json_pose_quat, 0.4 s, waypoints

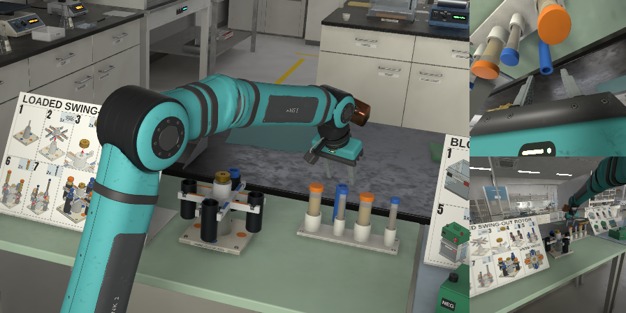R 666 -565 931, 36 -27 -89, 61 79 0, 51. Camera -808 -219 1570, 92 -5 -38, -3 -100 6
{"arm": {"position": [0.666, -0.565, 0.931], "rotation": [0.220, 0.315, 0.920, -0.073], "gripper": 0.051}}

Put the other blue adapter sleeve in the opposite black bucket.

{"arm": {"position": [0.672, -0.572, 0.903], "rotation": [0.222, 0.318, 0.918, -0.079]}}
